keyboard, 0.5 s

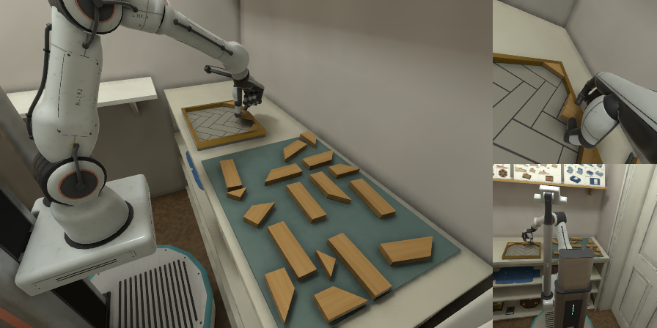R -13 435 929, -2 100 0, 39 1 92, 22, tips 24 37 155, 24 95 157, 9 64 89, -15 61 79, -31 60 72. Base. Camera 1326, 0 61 79, 100 0 0

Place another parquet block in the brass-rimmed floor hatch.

> f17 x15
